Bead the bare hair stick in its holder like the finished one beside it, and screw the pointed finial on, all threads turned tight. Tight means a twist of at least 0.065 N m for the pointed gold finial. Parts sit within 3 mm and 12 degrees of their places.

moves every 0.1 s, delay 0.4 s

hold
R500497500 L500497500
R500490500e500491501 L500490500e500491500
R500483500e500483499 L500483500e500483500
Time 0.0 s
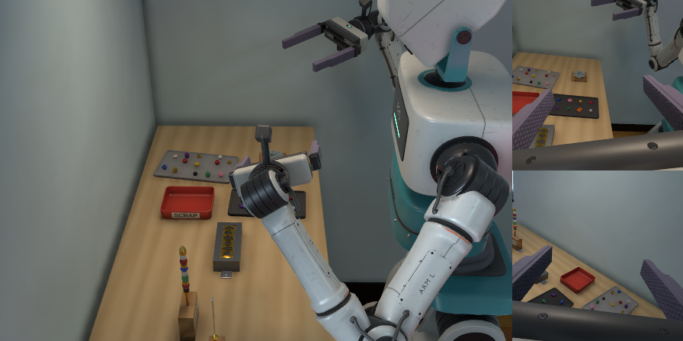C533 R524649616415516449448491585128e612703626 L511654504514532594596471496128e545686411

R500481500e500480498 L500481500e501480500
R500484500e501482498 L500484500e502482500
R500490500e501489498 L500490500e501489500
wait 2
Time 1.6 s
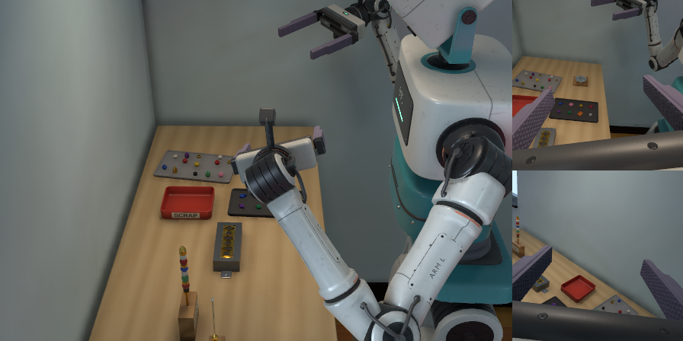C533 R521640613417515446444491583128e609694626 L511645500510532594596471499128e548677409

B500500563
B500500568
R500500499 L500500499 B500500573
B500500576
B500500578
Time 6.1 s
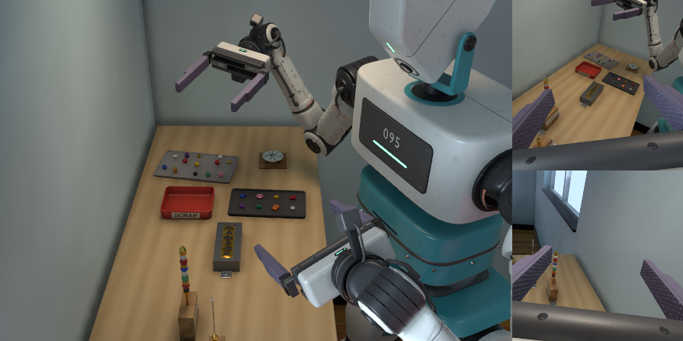C533 R472640541450515415413491549128e541694590 L513645436467532589586471543128e591677371

hold
L500500499
hold
hold
R498505505500502498500 L502500498
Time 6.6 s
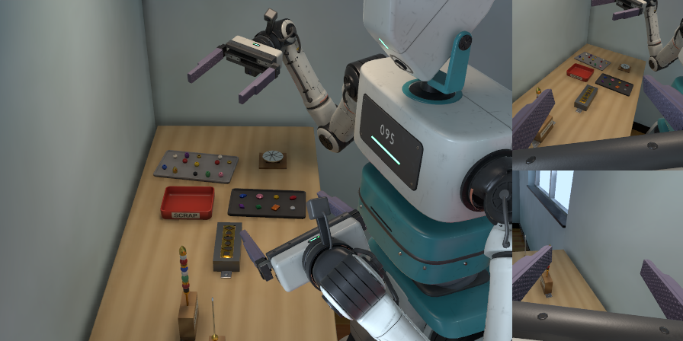C533 R475640549444515418417491555128e551694594 L509645442473532591589471536128e580677372

R496511511500505496500 L506500496
R495517518501509493500 L511500493
R493521522502512491500 L514500489
R493522523501513490500 L518500485
R493521522501514489500 L521500483
R494520521502514488500 L524500482
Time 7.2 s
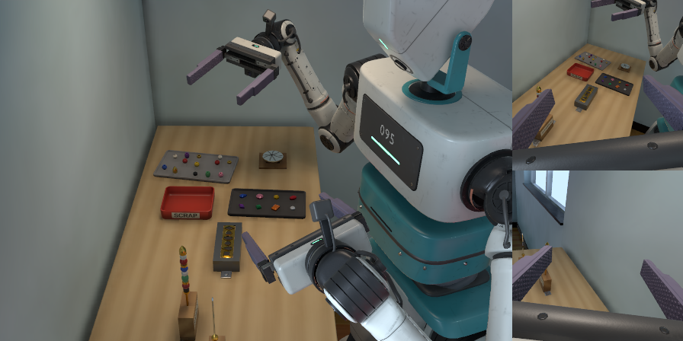C533 R474643551442517420419493558128e552694594 L511645440473532591589471537128e581677371

R494519520502514489500 L525500481
R494518519502514489500 L526500479
R495517519501515489500 L527500479
R496517518501515489500 L527500479
R496517518502514489500 L526500480
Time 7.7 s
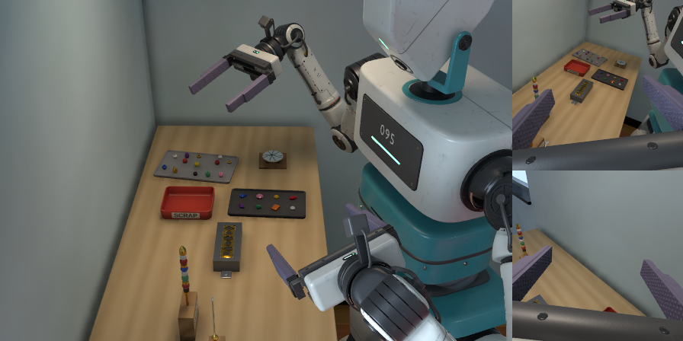C533 R470654563429532437436506576128e560694595 L521645432473532591588471537128e593677369

R496517518502514489500 L524500481
R497517518501514489500 L522501482
R497516517501514489500 L519501485e513499502
R497516517502514488500 L515500488e516495499
R498516517502514488500 L511500492e512495498
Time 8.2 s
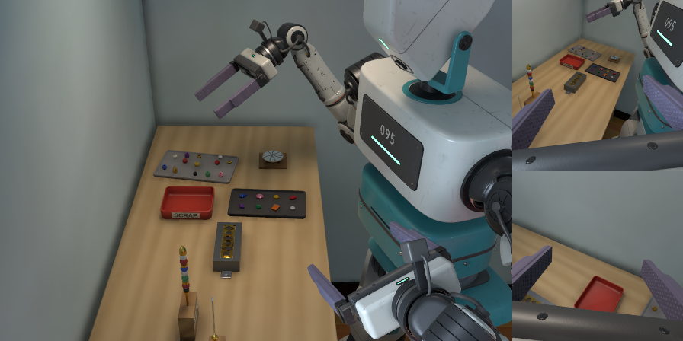C533 R468663573423548457459515590128e564690599 L535645422472532591589472537128e606677369

R498516518501514489500 L507500495
R498517518501514489500 L503500497
R498517518502514489500
R498517518502514489500
R499517518502514489500
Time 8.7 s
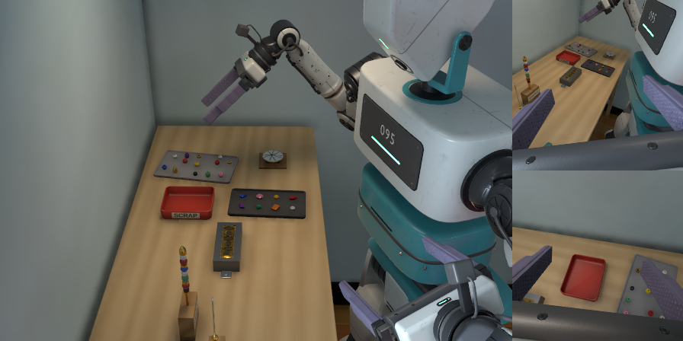C533 R466673584428567482491518598128e563684605 L546645413473532591589471537128e614677370

R499517519501514489500
R499518519501514489500
R498519520502514489500
R498520521502513489500
R498519521501512490500
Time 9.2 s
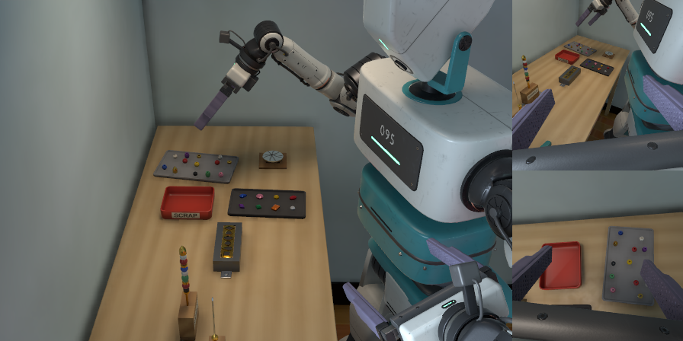C533 R465683594442582502522513597128e558676611 L547645412473532591589471536128e614677370

R499517519501510492500
R499513514501507495500
R499509510501504497500
R499505505500502499500
hold
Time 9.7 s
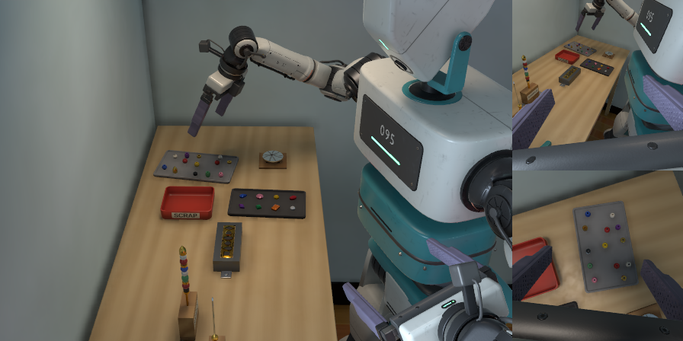C533 R464694605463592516548504588128e551668616 L547645412473532591589471536128e614677370

R500500500500500500500
hold
R499500499500500500460
R496505497500503500460
R493510496500506500460
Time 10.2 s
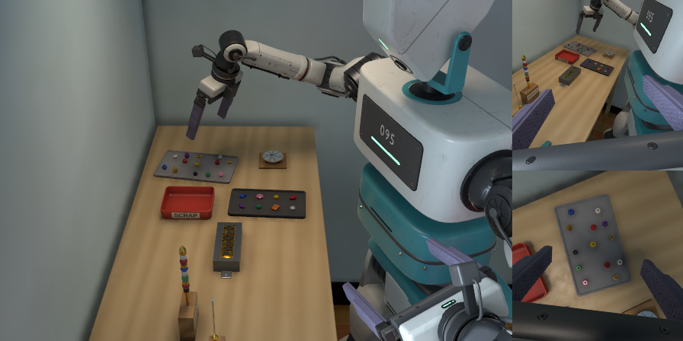C533 R463698610470593520555500584128e549666616 L547645412473532591589471536128e614677370

R490515494500510500500
R488519492499514500460
R488520492499516500460
R489521493500516500460
R490521493500517500460
R491522494499517500469
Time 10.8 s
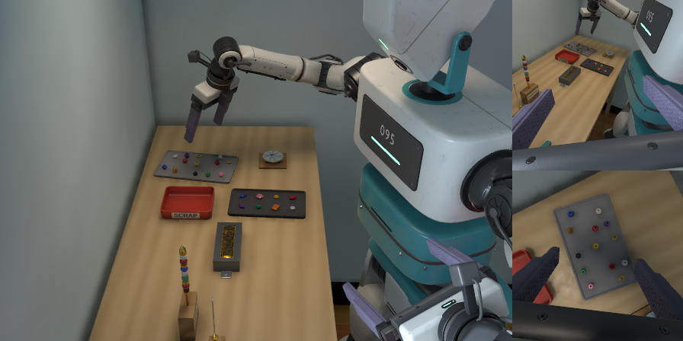C533 R461701609472593522560500580108e546664617 L547645412473532591589471536128e614677370

R494523496499514501500
R496523498500511501500
R498520498500507500500
R499514499
R500508499499500500500
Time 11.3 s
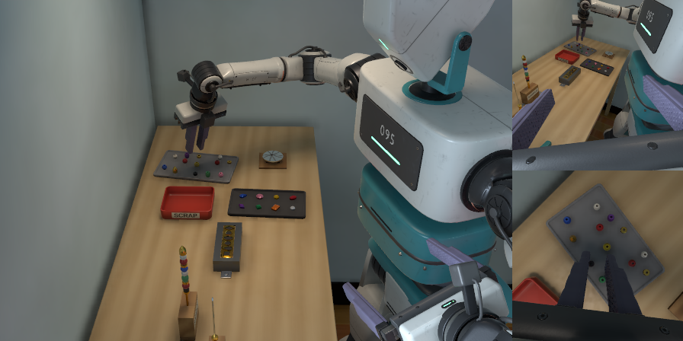C533 R455714604482594530584499554019e535657616 L547645412473532591589471536128e614677370

hold
hold
hold
R501506501
R501511501
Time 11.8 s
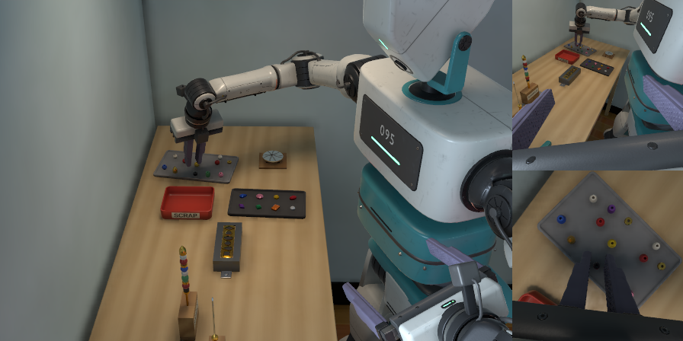C533 R453723604485594531590500544019e532659614 L547645412473532591589471536128e614677370

R500514501
R499514500
R500511500
R500506500500500500488
R500503500
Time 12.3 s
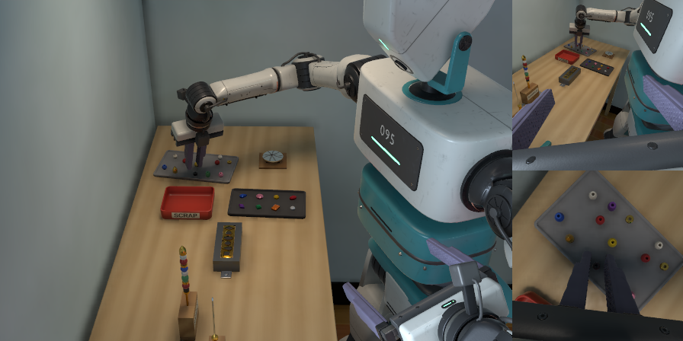C533 R454727604485594531590500544019e532660614 L547645412473532591589471536128e614677370

R500502500
hold
hold
hold
hold
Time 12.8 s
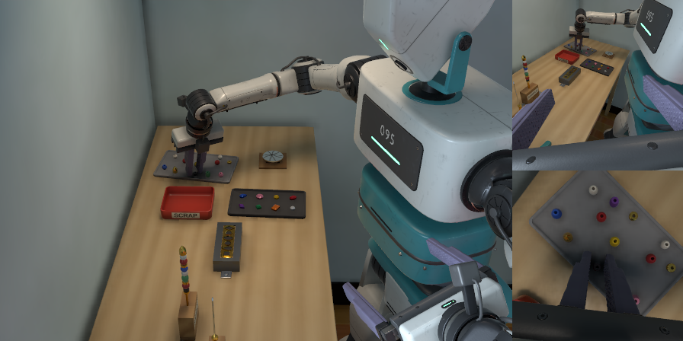C533 R454731604485594531590500544019e532663613 L547645412473532591589471536128e614677370

hold
R500492500
R500481499
R501468496
R502460490
R505463476500497500500
R507471462500493500500
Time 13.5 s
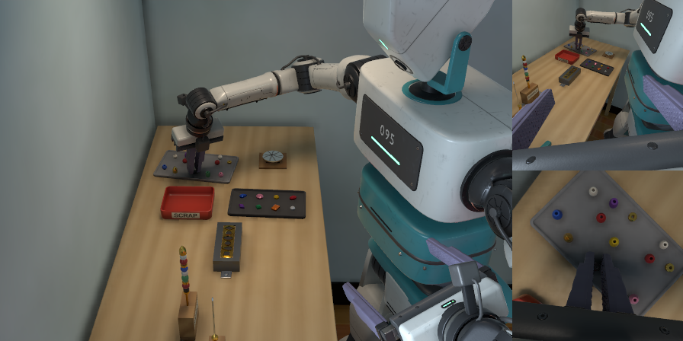C533 R454729604485594531590500544011e532662614 L547645412473532591589471536128e614677370

R508479454500489499500
R508485450500486499500e484498493
R508488448500484500500e483498492
R508488449499483500500e483499491
R508489451499482499500e482502489
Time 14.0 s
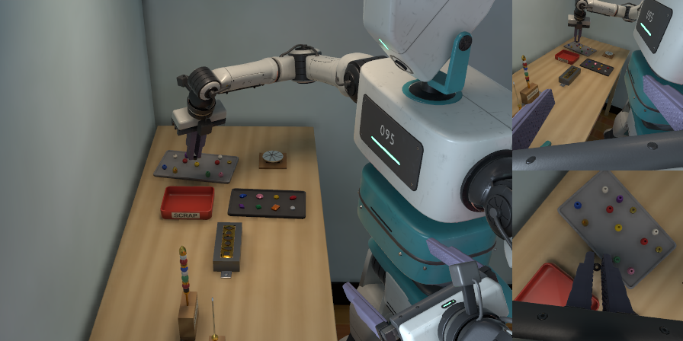C533 R456710591482594530586500551011e529655615 L547645412473532591589471536128e614677370

R507489454499481499500e481503487
R507489455499482500500e481499488
R507489457499482500500e480495487
R507490459499482499500e480496486
R506490459499482499500e480496485
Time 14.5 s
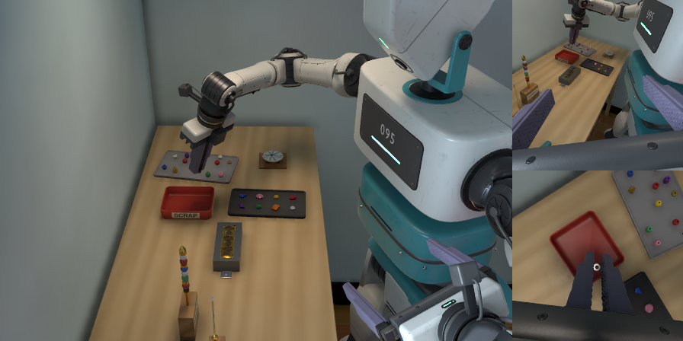C533 R461703563474594523565499576011e520655610 L547645412473532591589471536128e614677370

R506490460500481500500e480495483
R507490460500481500500e480492483
R507490460499482500500e481491483
R506490461499482500500e482490483
R507491461499482499500e482488482
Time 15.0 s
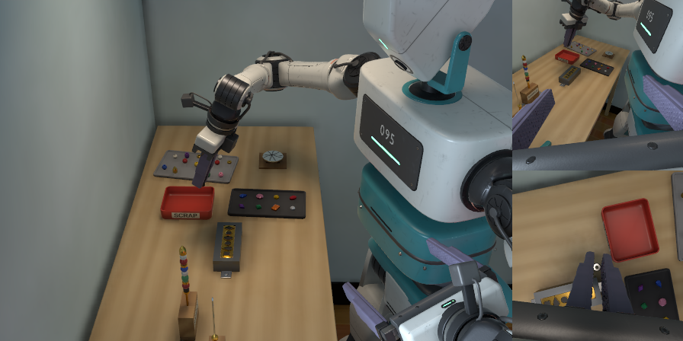C533 R464697540468594513535500594011e508654601 L547645412473532591589471536128e614677370

R507490460499482499500e482487480
R507490460500482500500e482491476
R507490459500481500500e483490475
R508490459499481500500e485488474
R508489458499482500500e486492473
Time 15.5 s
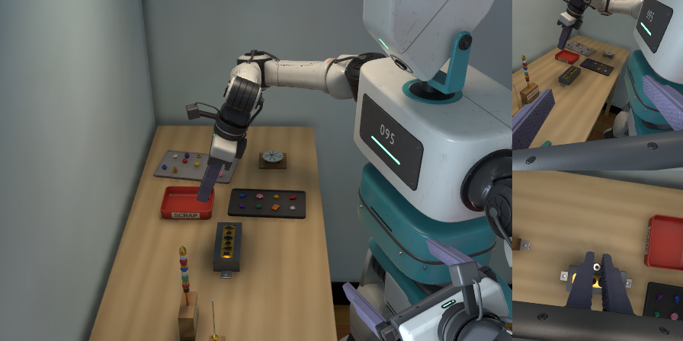C533 R468692520465594501503500600011e497649591 L547645412473532591589471536128e614677370

R508489456499482500500e486494469
R509488455500482500500e487496464
R509487452500482500500e488495463
R510487450499482500500
R510488449499483500500
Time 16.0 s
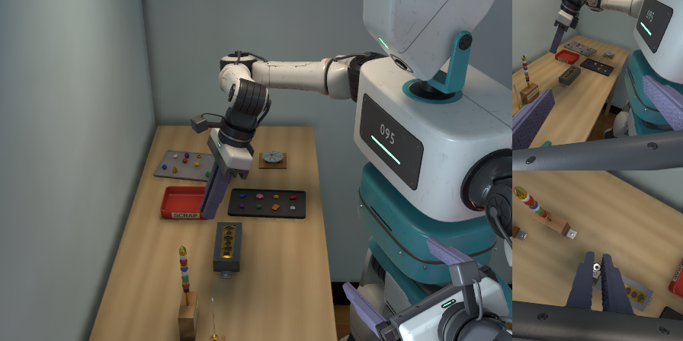C533 R473686494468594488465500594011e488644576 L547645412473532591589471536128e614677370

R510489448499485500500
R510492447499488500500
R510494448499491500500
R509497454499495501500
R507500462
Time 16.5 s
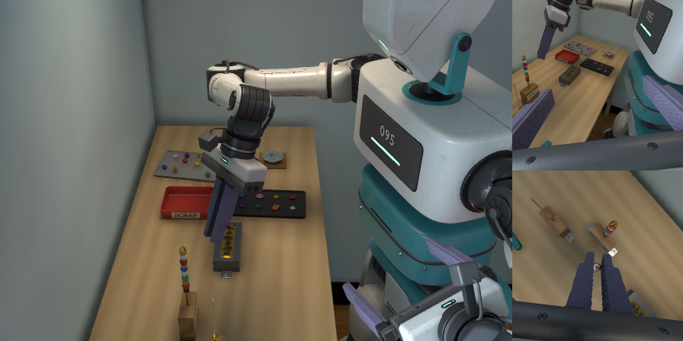C533 R478679467474594478436500576011e482640554 L547645412473532591589471536128e614677370

R504501473499500500500
R503501484
R501501493
R500500498
hold
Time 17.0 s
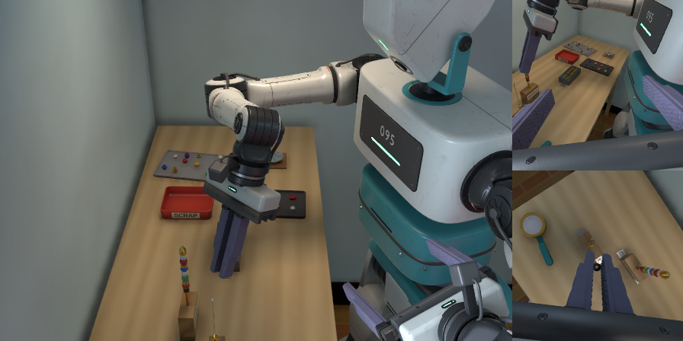C533 R483677442476594475427500569011e483636530 L547645412473532591589471536128e614677370

hold
R493502494
R486505487
R486509487
R491510491
R496506496
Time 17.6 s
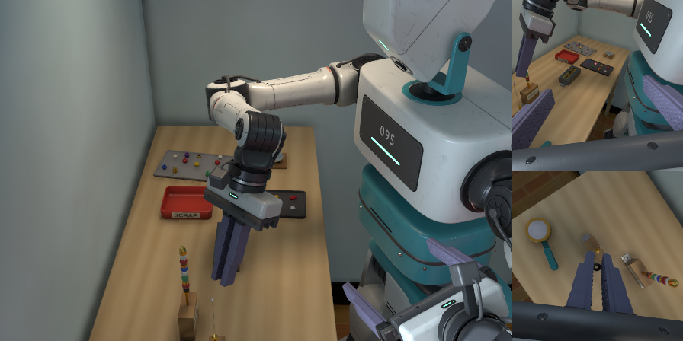C533 R484677439476594475427500569011e484636526 L547645412473532591589471536128e614677370

R499502499
hold
hold
R500501500
R500503500
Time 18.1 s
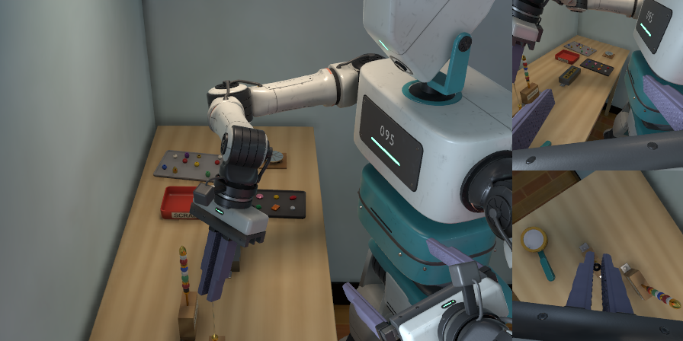C533 R478681433477594475427500569011e485637523 L547645412473532591589471536128e614677370

R500504500
R500504500
R500503500
R500503500
R500502500
R500501500
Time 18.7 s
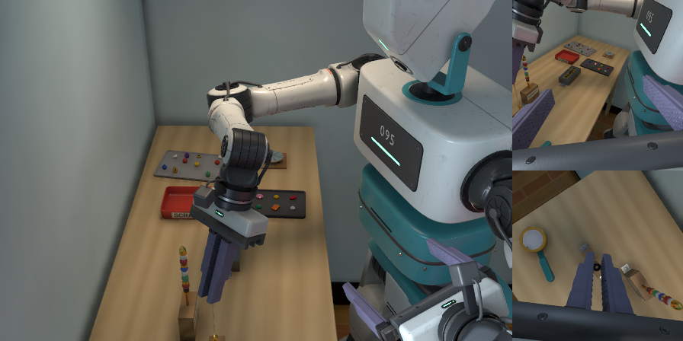C533 R478682433476594475427500569011e485638523 L547645412473532591589471536128e614677370

hold
hold
R500505500
R500512500
R500521500
R500528500
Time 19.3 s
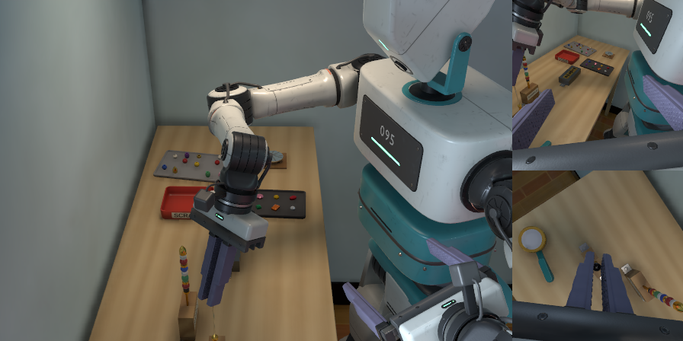C533 R478684433476594475427500569011e485639523 L547645412473532591589471536128e614677370

R500530500
R500529500
R500526500
R499522500
R500516501
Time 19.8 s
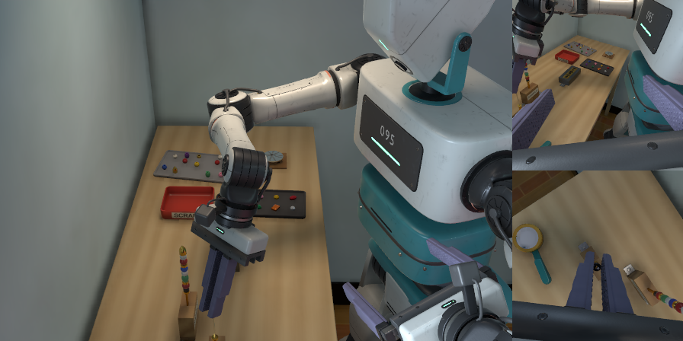C533 R478692433476594475427500569011e485643524 L547645412473532591589471536128e614677370

R500509500
R501504500
hold
R500500500
hold
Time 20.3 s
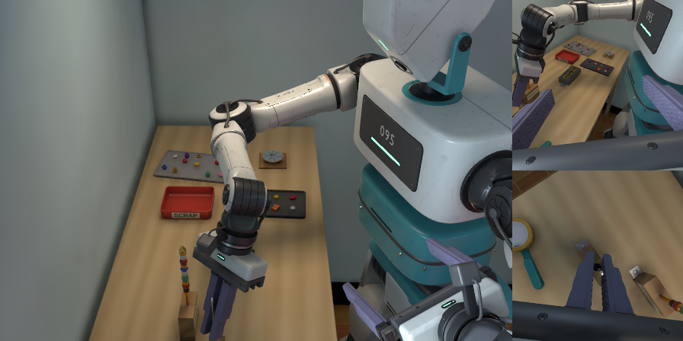C533 R478705433476594475427500569011e486650525 L547645412473532591589471536128e614677370

R500500500500500500511
hold
hold
hold
hold
hold
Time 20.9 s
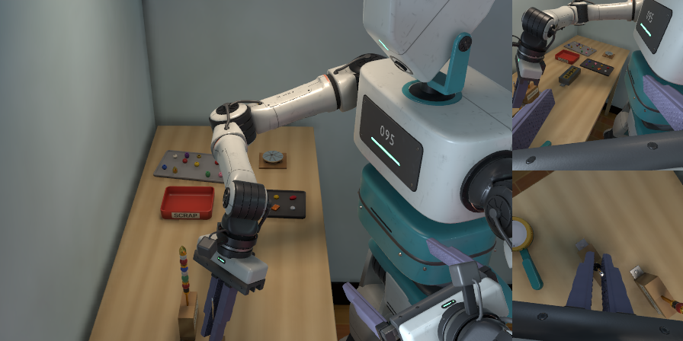C533 R478706433476594475427500569011e486650525 L547645412473532591589471536128e614677370

R501499501
R505496505
R510492511
R516487521
R518485530
R511490538
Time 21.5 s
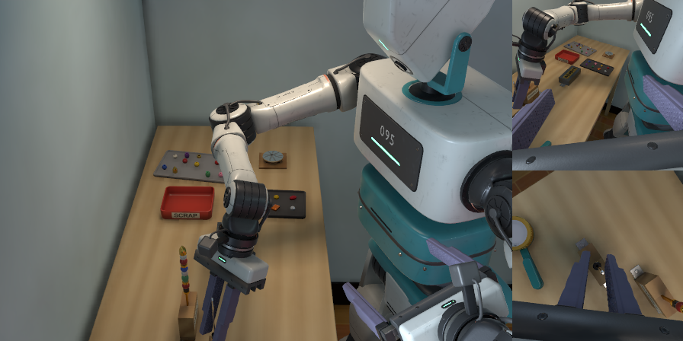C533 R479706434476594475427500569022e486650525 L547645412473532591589471536128e614677370

R503497545
R497502550501502500500
R495504553501503500500
R494505553501504499500
R494505553501504499500
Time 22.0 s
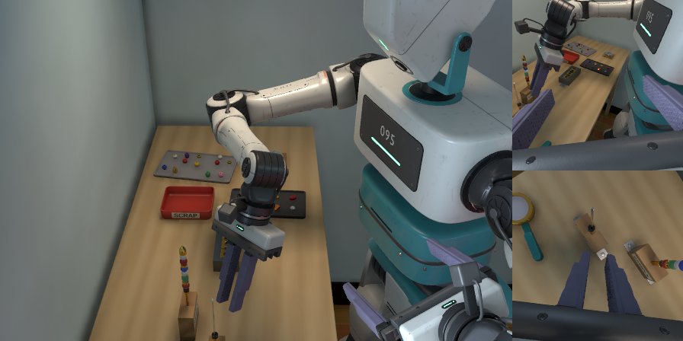C533 R486700449476594474427500569022e483649536 L547645412473532591589471536128e614677370

R494505553501504500500
R494504553501505500500
R494504553500505499500
R494504553500506499500
R494505553501506500500
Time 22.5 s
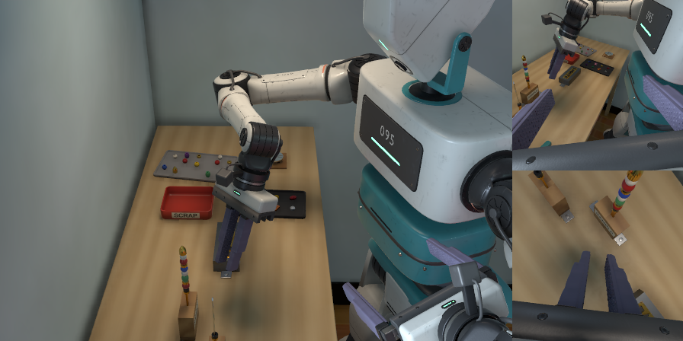C533 R483702479475594476432500573022e485650565 L547645412473532591589471536128e614677370

R494504552501506500500
R494504552501506500500
R494505553501506500500
R494504553500506500500
R495504553500506499500
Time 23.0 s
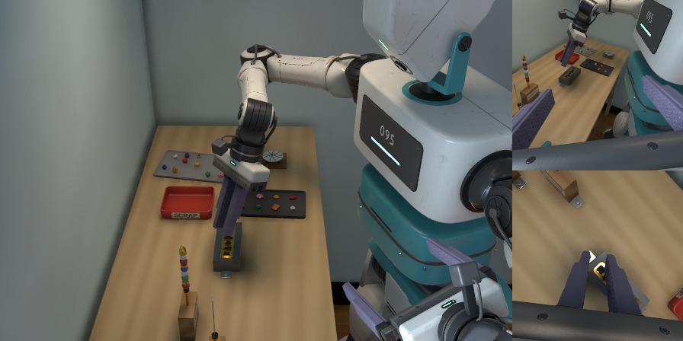C533 R479705508472594479440500580022e500647595 L547645412473532591589471536128e614677370

R494504553501506499500
R494504553501506500500
R494505553500506500500
R494504552500506500500e537482508
R494504552501506500500e532487505
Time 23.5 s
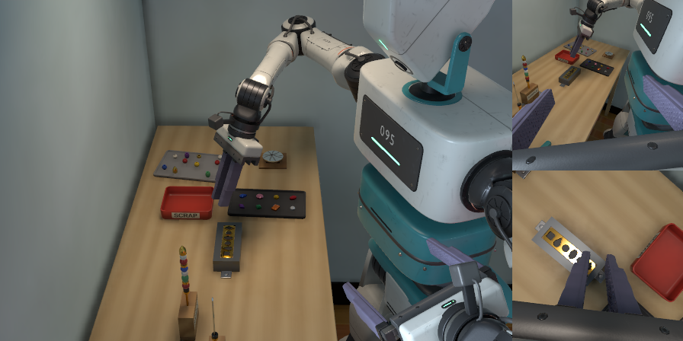C533 R476707538471594482449501586022e525636616 L547645412473532591589471536128e614677370

R494504553501506500500
R495505553500505500500
R494504552500504500500
R495504553501504500500
R495505552501504500500e512499500
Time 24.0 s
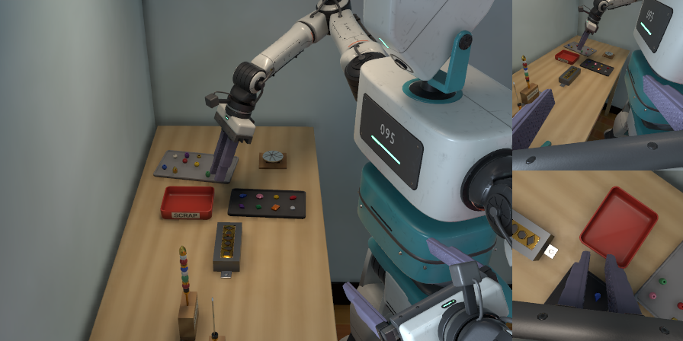C533 R472709567469594486460500591022e547625623 L547645412473532591589471536128e614677370

R494510551500503500500
R494516548500502500500
R496520539
R497522529
R498518519
